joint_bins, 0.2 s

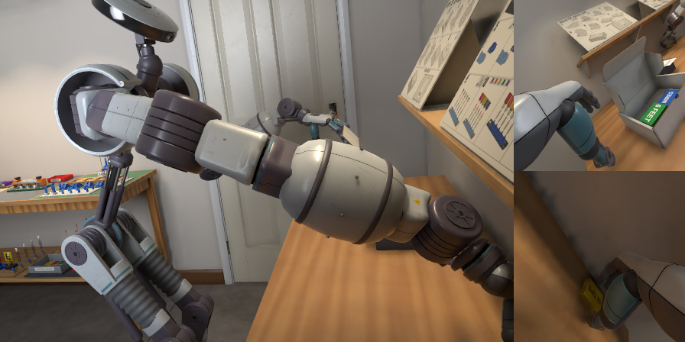R joints 113 46 -120 56 51 -31 35, 959 -610 33, 10 -50 -86, 100 6 8, 66, tips 21 15 153, 30 101 155, 6 101 155. L joints 17 45 27 121 73 -62 -19, 612 447 179, 38 -18 -91, -82 39 -42, 99, tips 21 2 153, 30 -117 155, 6 -118 155. Torso joints 449. Base. Camera 706 -1168 495, -24 94 -23, 97 22 -13

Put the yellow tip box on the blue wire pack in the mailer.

126 128 129 127 127 129 129 141 128 128 128 128 128 128 128 128 128 128 128 128 128 128 128 128 213 128 128 128 128 128 128 128 128 128 128 128 128 128
